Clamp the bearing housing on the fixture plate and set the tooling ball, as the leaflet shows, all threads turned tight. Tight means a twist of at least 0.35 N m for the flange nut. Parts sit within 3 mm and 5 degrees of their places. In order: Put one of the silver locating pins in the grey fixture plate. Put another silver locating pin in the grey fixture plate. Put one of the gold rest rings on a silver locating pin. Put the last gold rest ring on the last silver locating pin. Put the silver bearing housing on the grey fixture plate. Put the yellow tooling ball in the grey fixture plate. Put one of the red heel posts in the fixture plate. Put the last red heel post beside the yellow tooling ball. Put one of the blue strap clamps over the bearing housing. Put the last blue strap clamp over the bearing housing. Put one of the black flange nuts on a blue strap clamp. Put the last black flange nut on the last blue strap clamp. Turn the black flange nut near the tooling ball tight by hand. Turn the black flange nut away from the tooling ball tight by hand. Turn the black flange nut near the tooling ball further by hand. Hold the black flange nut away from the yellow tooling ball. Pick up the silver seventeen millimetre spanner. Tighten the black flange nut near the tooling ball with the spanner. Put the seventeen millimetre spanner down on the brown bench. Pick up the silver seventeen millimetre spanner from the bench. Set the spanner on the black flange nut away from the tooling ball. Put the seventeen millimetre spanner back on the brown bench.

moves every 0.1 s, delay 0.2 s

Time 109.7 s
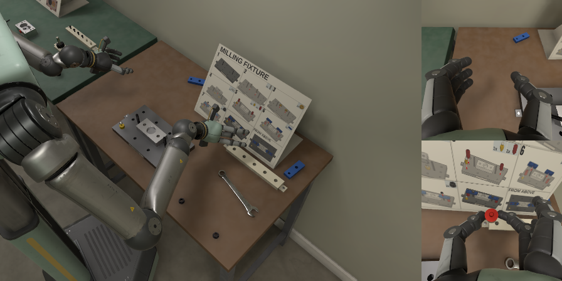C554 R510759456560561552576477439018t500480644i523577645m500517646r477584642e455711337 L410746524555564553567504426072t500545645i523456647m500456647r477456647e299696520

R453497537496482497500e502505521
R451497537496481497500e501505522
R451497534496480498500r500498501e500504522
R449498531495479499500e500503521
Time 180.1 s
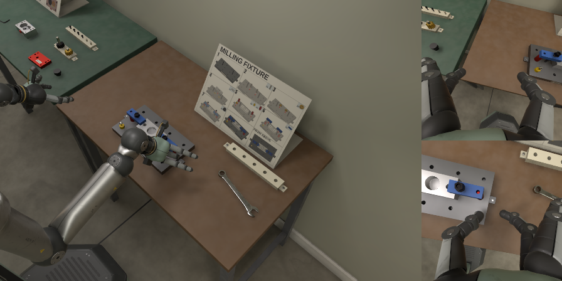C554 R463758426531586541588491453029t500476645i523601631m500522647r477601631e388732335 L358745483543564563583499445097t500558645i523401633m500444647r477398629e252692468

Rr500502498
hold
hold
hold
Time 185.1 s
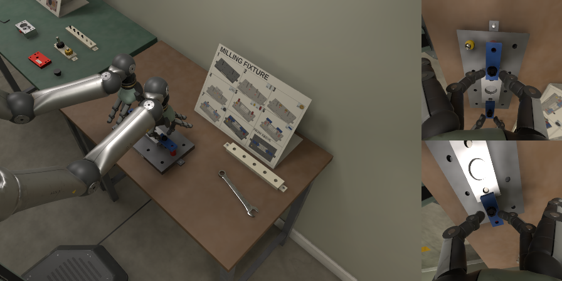C554 R455762451500600500585500553022t500479645i523599632m500518646r477598633e409712374 L427763477500600500572500569023t500522645i523398630m500481646r477398630e349710436

R498499500500501500500t500502499m500497499 L498499500500501500500t500499500m500501500
R498499500500508500500t500505498i500500499m500492497r500501499 L498498499500508500500t500497499i500501501m500504499r500501500
R499499499500527500500t500505498i500496503r500497502 L498499499500526500500i500504503r500503503
R500499498500545500500t500505499i500495504m500493498r500495504 L498499500500545499500t500496499i500504504m500504499r500504503
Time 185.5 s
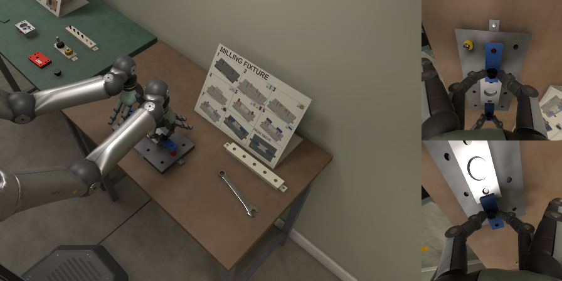C554 R455764451500600500585500553016t500482645i523600632m500516647r477599632e410712374 L427764477500600500572500569017t500518645i523398630m500484646r477399630e351709435

R499498498500553499500t500505499i500496503r500495504 L498499500500554499500i500504503r500502502
R499498498500555499500i500498501 L498499500501555499500i500505503
R499499498500555500500i500499501m500493498r500499501 L499499499500554499500t500496499i500505503m500504499r500504503
R499499498499554500500m500492497 L499499499500554500500t500495498i500506504r500503502
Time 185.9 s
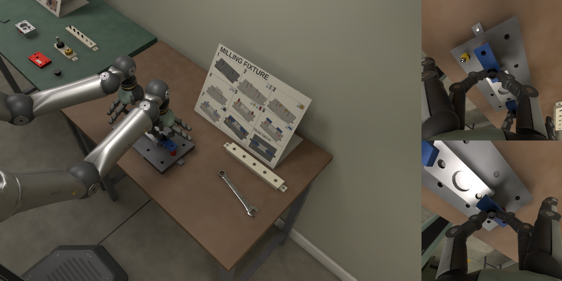C554 R455764451500600501600500498013t500483644i523592638m500515646r477593638e409713373 L427764477500600500598500518015t500518645i523402633m500486646r477403634e348711435

R498499499499554500500 L498499499500554500500t500494498i500505504m500505498r500503502
R498499499500555500500 L498499500500555499500t500494498i500505504m500507498r500505503
R497499499500554500500 L498499500500555499500i500507504r500506504
R497499499499555500500 L498498500500555499500i500505503m500506498r500507504
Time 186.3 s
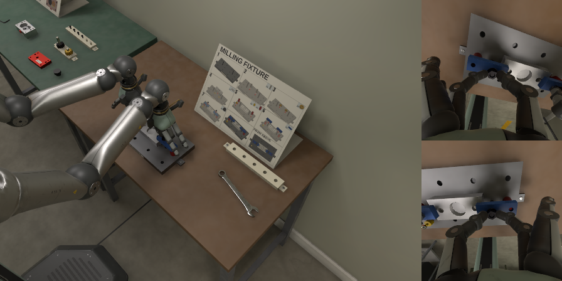C554 R455764451500600500565501424013t500484645i523590639m500515646r477591638e409713372 L427764477500600500579500439014t500518645i523409638m500486646r477406636e347712435

R497498499499554500500e503494507 L498498500500554500500i500504502r500506504
R497498500499554500500 L499499500500554500500i500504502r500505503
R497499500499554500500 L499499499499554499500r500505502
R497498500499551500500m500495498r500499500 L498498500499551499500t500495498i500502501m500504498r500502501
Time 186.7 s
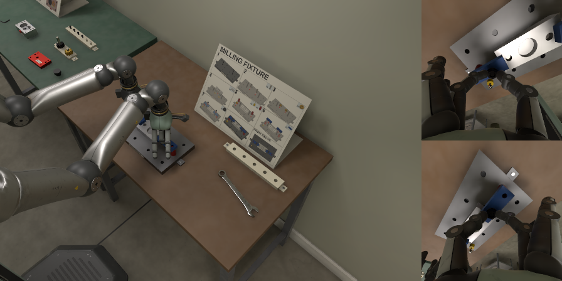C554 R455764450500600501487501401013t500483645i523591639m500514646r477591638e410712374 L427764477500600500507500400014t500518645i523415642m500486646r477413641e347712435

R497498500499533500500t500501500m500498500r500499500 L498498500500533500500t500499500i500499499m500502500r500499499
R497498500500513500500t500499500m500501500r500501500 L498499500500513500500t500501500i500498499m500501500r500496498
R498499500500502500500r500500501 L498499500500502500500m500499500r500497499
R498499500500494500500t500499500m500501500r500499501 L498499500500493500500t500501500
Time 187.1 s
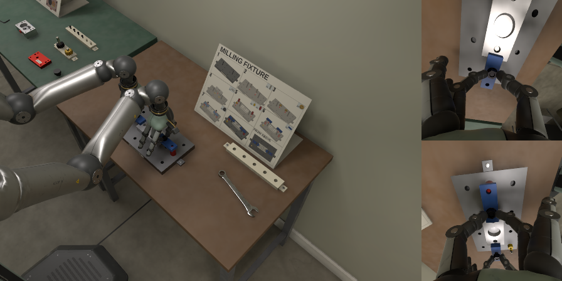C554 R455764450500600501426500432014t500483645i523591639m500514646r477590639e411709377 L427764477500600500442500419014t500517645i523418643m500486646r477417642e348711436

R499499499500474499500m500501500r500500501 L499499500500474500500t500501500m500499500
R500499498500455499500t500497500m500503500 L499499500500455500500t500504500m500497500
R500499498500447500500r500502498 L499499499500447500500t500504500
R500499498500445501500i500502498m500503500r500504497 L499499499500445500500
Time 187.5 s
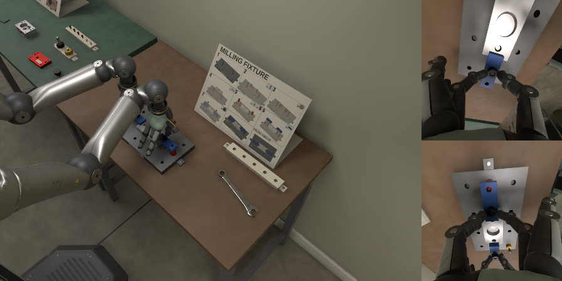C554 R455764451500600500437500422017t500482645i523591639m500516646r477589640e410710377 L427764478500600500454500411017t500519645i523416642m500485646r477413641e348711436

R500499499501445500500t500498500i500506495m500502500r500508494 L499499499500445500500t500501500i500493496m500498500r500494496
R500499500501445500500i500505496m500502500r500509493 L498499499500445501500i500488492m500498500r500491494
R499499499501445500500i500512490r500508494 L498499499500446501500i500487491r500488491
R499498500501445500500i500511491r500506495 L499499499501445501500i500489492
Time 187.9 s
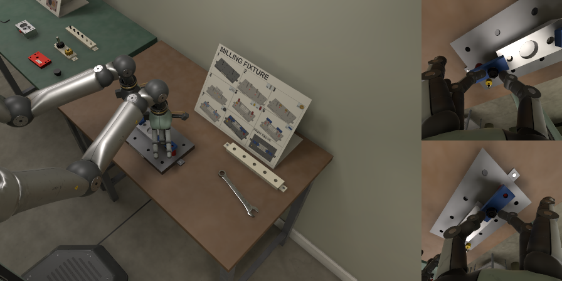C554 R455764450500600500515500401022t500479645i523590639m500519646r477593637e410712374 L427764478501600499535499406023t500523645i523415641m500482646r477413641e347713434

R500499499501446500500i500509493 L499499499501446501500i500492494m500499500r500493494
R500499499501446500500i500506495 L499499499500446500500i500495496r500495496
R499500500500445500500r500503497 L499499498500445500500r500496497e506495501
R498499500500446500500t500503499i500503497m500499500r500503497 L499499498500446501500t500498500i500499499m500501500
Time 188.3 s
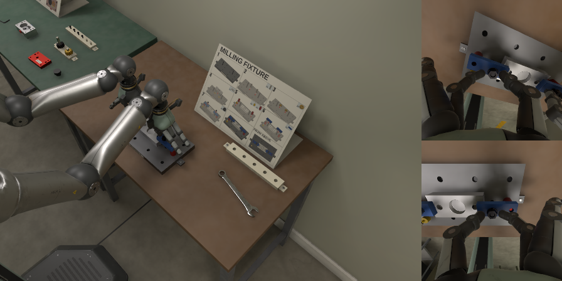C554 R455764451500600500583500445024t500478645i523598633m500520646r477601631e409714372 L427764477500600500593500463025t500523645i523400631m500480646r477401632e347712435

R499499500500446501500t500506499m500496500 L499499499500446501500t500494500m500504500
R499499499500449501500t500506500i500501499 L500499499500449500500
R499499499501467500500t500504500m500496500 L500499498500467500500m500504500
R500498499501488500500t500501499m500498499r500503497 L499499498500487501500t500498499i500501501m500502499
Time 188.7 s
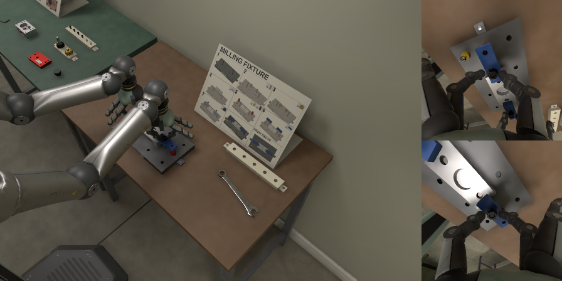C554 R455764451500600500597500525022t500480645i523601631m500519646r477600632e409713373 L427764477500600499590500544023t500521645i523398629m500481646r477398630e350710435

Rt500504498i500499501m500494498r500500499 L498498499500498501500t500495498i500504504m500507498r500503502
R499499499500506500500i500496504r500497502 L498499499500507500500t500497498i500506505m500504498r500505504
R499499499500526500500t500506498i500494505m500493498r500496504 L498499499500526500500t500496498m500503499
R499499499500545500500i500493505r500497503 L498498500500545499500t500496499r500501501
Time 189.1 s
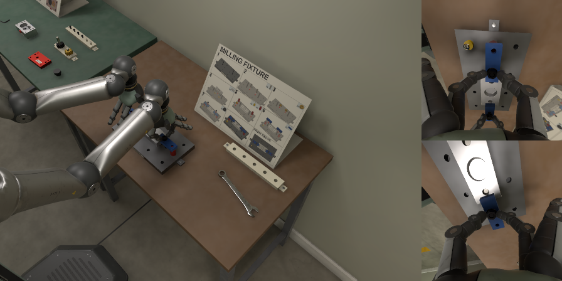C554 R455764451500600501585500553016t500482645i523600631m500516646r477598633e409713373 L427764477500600500572500569017t500518645i523398630m500484646r477399631e352708435

R499499498499553500500t500505499m500495499 L498498500500553499500t500495499
R499499498499555500500i500496503m500494498r500498501 L498499500501555499500i500499499m500504499r500499499
R499499498499555499500i500494504r500498501 L499499499500555499500t500494498i500499499m500505499
R499499498500555499500m500493497 L498499499500555499500t500494498i500499499m500505499r500502501
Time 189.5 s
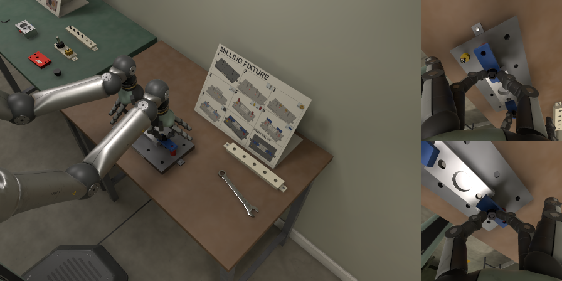C554 R455764451500600501600500498015t500483644i523593637m500515646r477593637e409713373 L427764477500600499598500519016t500518645i523407637m500485646r477405636e349710435

R498499498500555500500i500497502 L498499499500555499500t500494498i500499499m500506498r500504503
R497499498499555500500i500498501 L498499500500555500500t500494498i500499499r500506504
R497499498499555500500 L498499500500555500500i500499499r500506504
R497499499499554500500e502495506 L498499500500555499500
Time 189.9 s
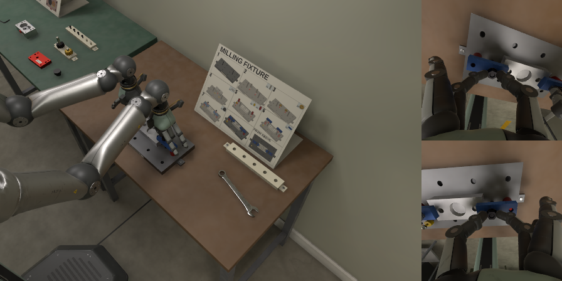C554 R456764451500600501565501424015t500483645i523588641m500515646r477587641e409713373 L427764477500600500580499439013t500517645i523410639m500486646r477407637e347712435

R497499499499554500500t500505498i500498501m500493498r500504497 L498499499500554499500r500504502
R496499499499555500500 L498499500500555499500
R496499500499554500500 L498499500500554499500r500503502
R497498501500551500500t500504499i500499501m500495499r500504497 L499499500500551500500t500496499i500497498m500504499r500502501
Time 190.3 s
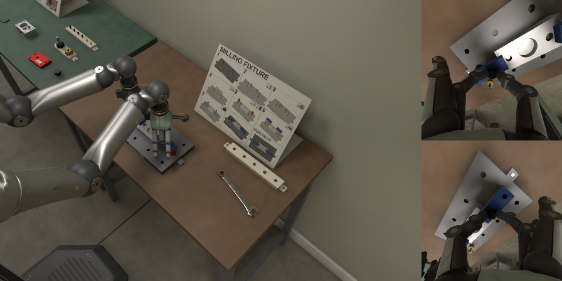C554 R456764450500600501487501401015t500483645i523586641m500515646r477586642e410712374 L427764477500600500508500400013t500517645i523413641m500486646r477413641e347713435

R498498500500532500500t500501500i500499500m500498500r500502499 L499499500500533500500t500499500i500499499m500502500r500501500
R499499499499513500500t500499500i500501500m500501500r500501500 L498498500499514500500t500501500i500499500m500499500r500499499
R499499499499503500500m500502500 L498499500
Rt500498500 Lt500501500
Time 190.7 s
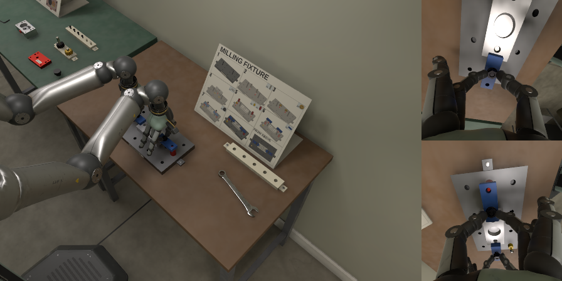C554 R455764451500600501426501432014t500483645i523585642m500514646r477585642e410709378 L427764477500600500442501419014t500517645i523414642m500486646r477416642e348711436

Ri500500499m500502500 Lt500501500m500499500
Rt500497500i500501499m500503500r500502499 Lt500504500m500497500r500498499
Rt500497500i500507495m500503500r500508495 Li500499499
Ri500511493m500503500r500510493 Li500498499r500497498
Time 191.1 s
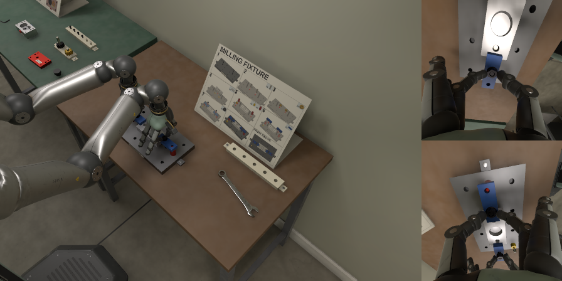C554 R455764451500600500425500434018t500481645i523586642m500517646r477586642e411708379 L427764477500600500440500420017t500519645i523413641m500484646r477414641e348711436

Ri500511492r500510493 Li500491494m500498500r500491494
Ri500509493r500506496 Li500489492r500489492
Ri500507494r500504496 Li500490492m500498501r500489492
R499499498500499500500r500504496 L500499499500499500500i500492494r500492494
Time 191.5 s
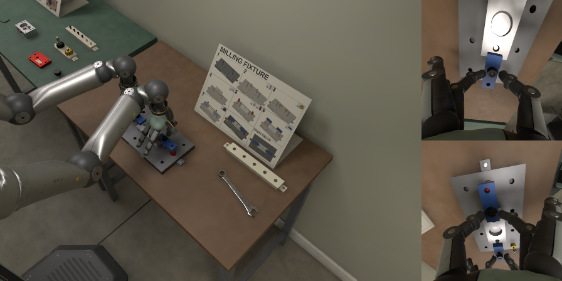C554 R455764451500600500425500434024t500478645i523595636m500519646r477594636e411708379 L427764477500600499440500420023t500522645i523410639m500482646r477411639e348711436

R500499497500494500500r500506495 L500499499500494500500i500496497r500495496
R500499497501475499500 L499499499500475500500i500496496r500497498
R500498498501455500500i500501499 L498499499501455500500i500497497
R500498498500447500500 L498499499501447500500r500499499
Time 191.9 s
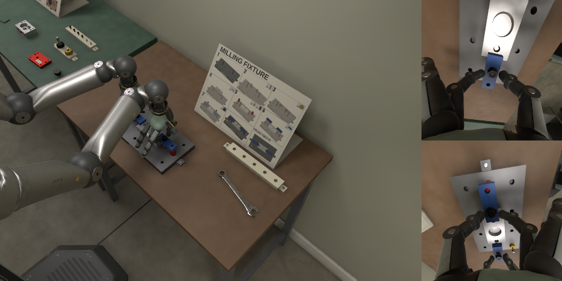C554 R455764450500600500427500431024t500478645i523602630m500520646r477600632e411708378 L427764478500600499443500418025t500522645i523400632m500480647r477399631e348711436

R500499499500446500500 L499498499500445500500
R500500499501446500500 L499499499500445500500
R500499499501446500500 L499499499500446501500
R499499499501445500500 L498499499500446501500
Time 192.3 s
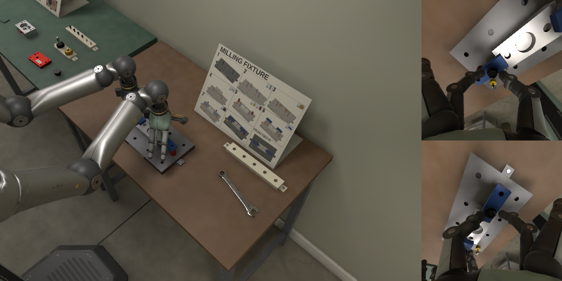C554 R455764450500600500494500400024t500478645i523602629m500520646r477602629e410711374 L427764477501600500515499401025t500522645i523398629m500480647r477398630e347713435

R499499500501445500500 L499499499500446500500
R499499500501446500500 L499499499500445500500
R499499499501446500500 L499498499500445501500e506494502
R499499499500445500500 L499499499500446501500
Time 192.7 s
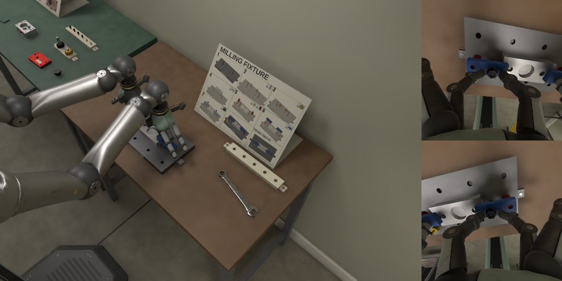C554 R455764450500600500570500429024t500478645i523602629m500520646r477602629e409713372 L427764477501600499583499444025t500522645i523398629m500480647r477398629e347712435

R499499500500446500500t500502500m500499501 L499500499500446501500t500498500m500502500
R499499500501446501500t500505500m500496501 L499499498500445501500t500494500m500506500
R499499499501449501500m500496500 L499498498500449501500
R499499499500466500500t500501499m500498499 L499499498500467500500t500497499m500504499
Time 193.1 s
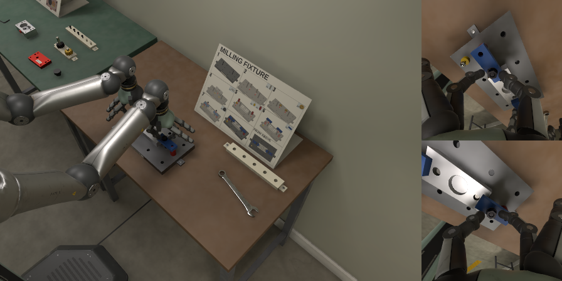C554 R455764450501600500600499504024t500478645i523602629m500520646r477602629e409713372 L427765477501600499597500525025t500522645i523398629m500480647r477398629e350710435

R499499499500487500500t500505499i500497502m500493498r500499501 L499499499501488500500t500495498i500504504m500507497r500504504
R499499499500499500500t500506498i500494505m500491497r500495504 Lt500495498i500506505m500508497r500506505
R499499499500506500500i500494505r500493506 L498499500500506500500t500494498i500506505m500508497r500506505
R499499499500525500500i500494505r500493505 L498499500500526500500i500506505r500506505
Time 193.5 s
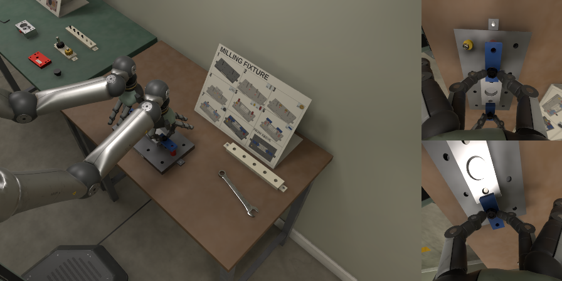C554 R455764450500600500585500553016t500482645i523602630m500516646r477602630e409713373 L427765477501600500572499569016t500518645i523398629m500485646r477398630e352708435

R499499499500545500500i500494505r500494505 L498498500500545500500i500506505r500506505
R499499499500554500500i500493505r500494505 L498498500500554500500i500507505r500507505
R499499499499555499500i500493504r500493504 L498499500500555499500i500505503r500504503
R499499499499555499500i500494504r500497502 L498499501500555499500
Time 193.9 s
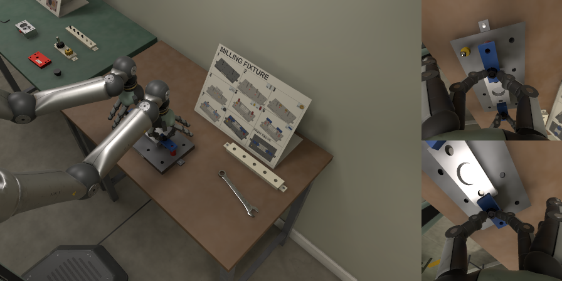C554 R455764450499600501600500509013t500483644i523594636m500514646r477594636e409714372 L427765477500600500596500529015t500518645i523406636m500486646r477406637e350710435

R499499499500555500500i500494504r500498501 L499498501500555499500t500494498i500504502r500502501
R499499499500555500500i500493504r500496502 L499498500500555499500i500506503m500507498r500501500
R499499499499554500500i500496502r500496502 L499499500500555499500
R499499499499554500500r500496502e502496504 L499498501500555499500i500506503r500503502
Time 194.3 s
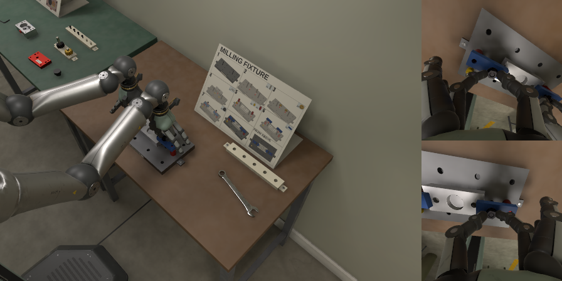C554 R455764450500600501579501439013t500483644i523587641m500514646r477590639e409713372 L427765477500600500590500457015t500518645i523411639m500486646r477409639e348712435

R498498499499555499500i500498501r500496502 L499498500500555499500r500505503
R498498499500555499500 L500499500500554499500
R499499499500555500500 L500499500500554499500
R498499499499555500500 L500498499500554499500
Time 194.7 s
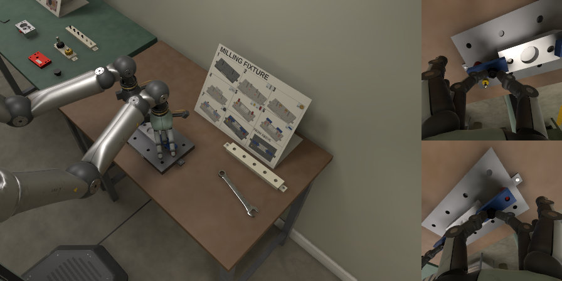C554 R455764450500600500508500400013t500483645i523583643m500514646r477585642e410712373 L427765477500600500528500404015t500518645i523418643m500486646r477412641e347712435

R498498499499551500500t500504499m500495499 L500498499500551499500t500495498m500505498r500501501
R499498499500532500500t500501500m500498500 L500498499500533500500t500498499m500502499r500501500
R499498499500513500500t500499500i500501500m500501500r500501500 L499498499500514500500t500501500m500499500r500499500
R499498499500502500500 L499498499500502500500r500499499
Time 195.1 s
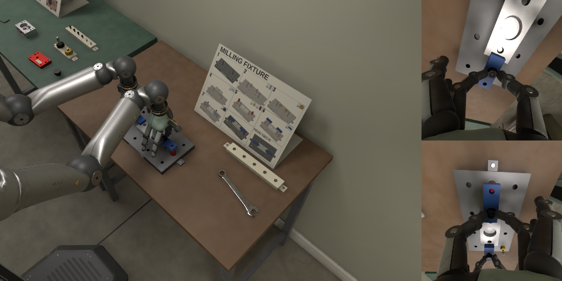C554 R455764450500600501433500426014t500483645i523581644m500514646r477582643e410709377 L427765477501600500450500413015t500518645i523419643m500486646r477415642e347712435

R499498499500494500500t500499500 L499499499500494500500t500501500m500499500
R499498499500474500500t500499500i500499500m500501500r500499500 L499499499500474500500t500501500m500499500
R500499498500455500500t500497500m500503500 L499499500500454500500t500503500m500497500
R500499498500447500500 L498499499500447500500t500503500i500497499m500496500r500498499
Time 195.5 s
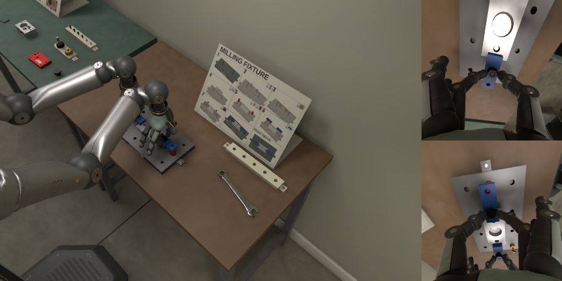C554 R455764450500600501427500432016t500481645i523582644m500515646r477584643e410709378 L427764477500600500442500418018t500520645i523419643m500484647r477415642e348711436

R500499498501445500500i500509495m500503500r500509495 L498499499500446500500t500502500i500489494m500496500r500490494
R499499499501445500500i500514492m500502500r500513492 L498499499500445500500i500485490r500487492
R499499499501446500500t500499500i500513491m500502500r500513491 L499499499500445501500i500487491r500488491
R499499499501446500500i500510492r500512491 L499499499500445501500i500489492
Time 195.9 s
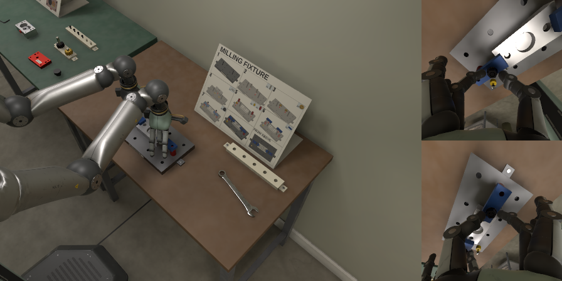C554 R455764450500600500494500400021t500479645i523583643m500518646r477584642e410712374 L427764477501600500514499401024t500522645i523415642m500481647r477412640e347712434

R500499500501446500500i500504496r500509493 L499499499500446500500i500493495r500496497e503497501
R500499500501445500500i500505496 L499499499500446500500i500496496
R499499499501445500500 L499499499500445501500
R499499499500446500500 L499499498500446501500i500499499r500496496
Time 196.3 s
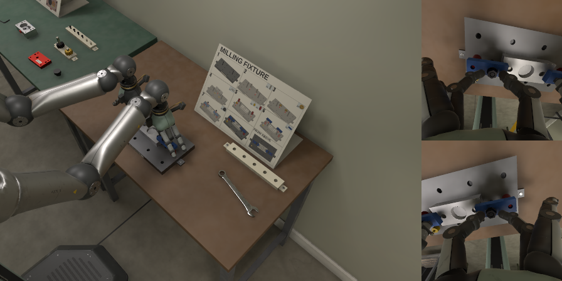C554 R456764450500600500570500428024t500478645i523594637m500520646r477600632e409713372 L427764477501600499583499444025t500522645i523399631m500480647r477404635e347712435

R499499500500446500500t500502500i500507494m500499500r500501499 L499499498500446501500t500498500m500502500r500496496
R499499500501446500500t500505500m500496500 L499499499500446501500t500494500m500505500
R499500499501449500500 L499499499500449501500
R499500499500468500500t500504500m500496500 L499499498500468500500t500498499m500503499e508494500
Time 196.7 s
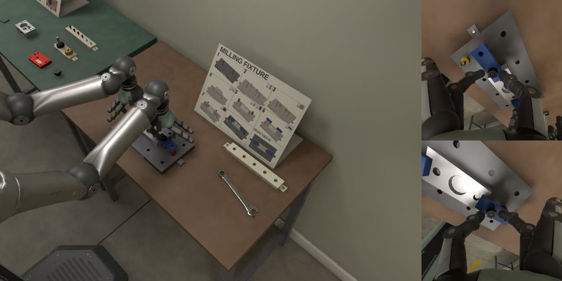C554 R456764450500600500600500504024t500478645i523597634m500520646r477602630e409713372 L427764477501600499597500525025t500522645i523400632m500480647r477402633e350710435

R499500499500487500500t500502499m500498499 L499499499501488500500t500495498i500501500m500507497r500498498
R499499499500498500500t500505498i500499501m500494498r500495504 Lt500495498i500504503m500508497r500502501
R499499500500506500500i500495504r500494505 L498499499500506500500t500494498i500506505r500504503
R499499499500526500500t500506498i500493505m500493498r500494505 L498499499500526500500i500504503r500504503
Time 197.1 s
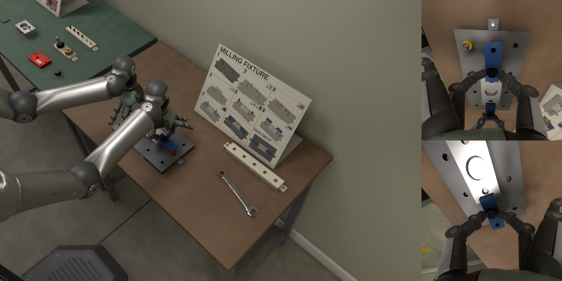C554 R455764450500600500585499553017t500482645i523601631m500516646r477602629e409713373 L427765477501600500573499569017t500519645i523400631m500484646r477402633e353708435

R500499499500545500500i500493505r500494505 L498499500500545500500i500502502
R500499499500553500500i500493505r500494505 L498499500500553500500i500502501r500501500
R499499499500555500500i500493504r500493505 L499499500500555499500i500502501
R499499498500555500500i500493504r500493504 L499499500500554499500
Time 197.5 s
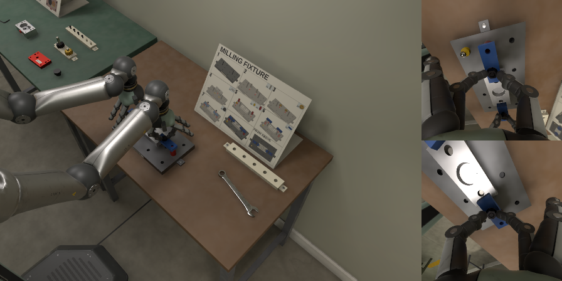C554 R455764450500600500598500519015t500482645i523594636m500515646r477596634e409714372 L427765477500600500592500538014t500518645i523407637m500486646r477410639e351709435

R499499498499554500500i500494504r500495503 L499499500500554499500
R499499499499555500500i500494503r500495503 L499499500500555499500
R499499499499555499500r500494503 L499499500500554499500
R499499499499554499500 L499499500500554499500
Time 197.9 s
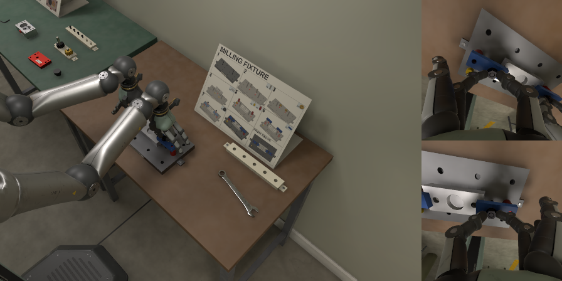C554 R455764450500600501580501439015t500482645i523586641m500515646r477588640e409714372 L427765477500600500590500457013t500517644i523413642m500486646r477414642e348712435

R499498499500555500500e502495506 L499499500500555499500
R498498499500555500500 L499499500500555499500
R498499499499554500500 L499498499500554500500
R498499499499555500500 L499498499500555500500
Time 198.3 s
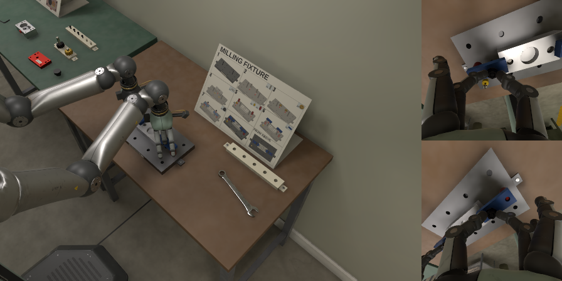C554 R455764450500600501508501400015t500482645i523582643m500515646r477582643e410712374 L427765477500600500528500404013t500517644i523414642m500486645r477414642e347713435

R498498499499551500500t500504499m500495499 L499499499500551499500t500496499i500496498m500504499r500496497
R498498499500533500500t500501500m500498500 L499499499500533499500t500499500i500499499m500501500r500499499e505492507
R498498499500513500500t500499500m500501500 L499498499500513500500t500501500i500501500m500499500r500499500
hold
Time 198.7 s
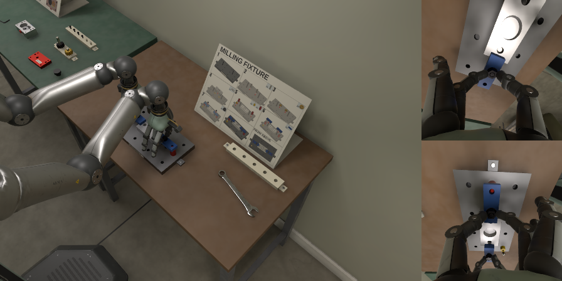C554 R455764450500600501433500426015t500482645i523582643m500515646r477582643e410709378 L427765477500600500449500414013t500517644i523413642m500486646r477414642e347712435

R499499499t500499499m500501499 L499499500t500501500i500500501
Rm500501500 Lt500501500i500498499m500499500
Rt500498500m500503500 Lt500503500i500497499m500497500r500498499
Rt500498500 L499499499t500503500
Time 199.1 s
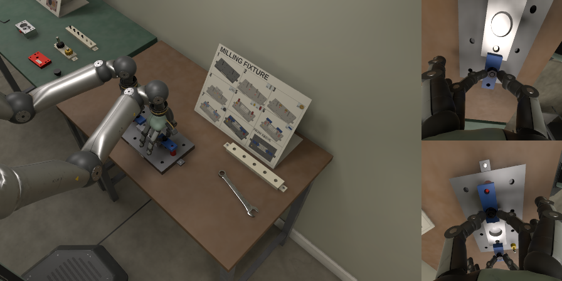C554 R455764450500600501425500434018t500480645i523582643m500516646r477582643e410708379 L427765477500600500440500420016t500519645i523414642m500485646r477415642e348710436

Rm500502500
R499498498500499500500i500509495m500501500r500509495 L499498499500499500500i500493495m500498500r500492495
R499497498500494500500i500515491m500501500r500513492 L499498499500494500500i500491493m500498501r500490492
R500498498500475499500i500516490r500513491 L499498499500475500500i500489491r500492494
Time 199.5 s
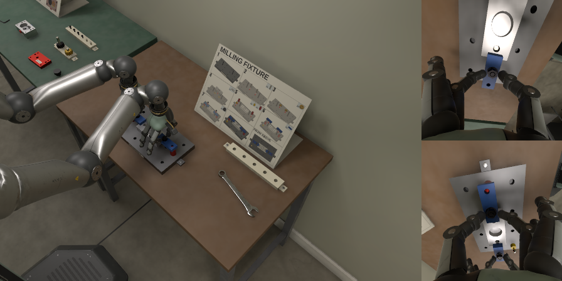C554 R455764450500600501425500434022t500479645i523582643m500519646r477582643e410708379 L427765477500600500440500420021t500521645i523411640m500482646r477412641e348710436

R500499499500455500500i500512491m500501500r500511492 L499499499500455500500
R500499499501447500500i500507494r500509493 L498499499500447500500i500494495m500499500r500490492
R500498498501445500500i500505496r500507495 L498499499500445500500
R499499498501446500500 L499499499500446500500r500493494
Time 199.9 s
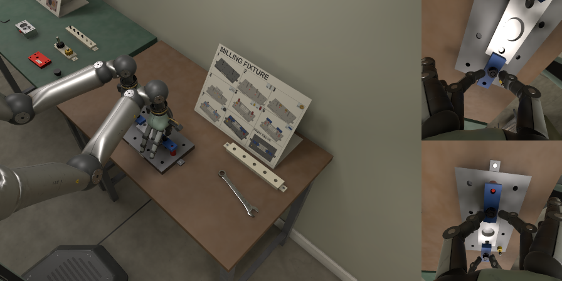C554 R455764450500600500464500407024t500478645i523598632m500520646r477597633e410710376 L427764477500600499483500401024t500522645i523401632m500480647r477406637e347712435

R500499499501446500500 L499500499500446501500i500499499
R499499499501445500500 L499499499501445501500r500498498
R500499500500445500500 L499499499501445501500
R499499500500446500500 L499499499500446500500
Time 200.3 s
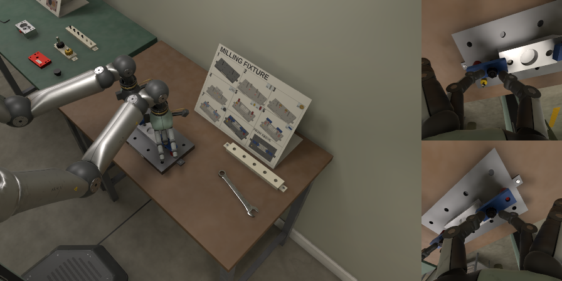C554 R455764450500600500535500406024t500478645i523603629m500520646r477603629e410712373 L427764477501600499553499415024t500522645i523398630m500480647r477399631e347712434

R499499500501446500500 L499499499500446500500r500497497
R499499499501446500500 L499498498500446501500
R499499499501446500500t500501500m500499500 L499499498500446501500t500498500m500502500r500498498
R499499499500445501500t500505500m500496500 L499499499500445501500t500495500m500505500e510492501
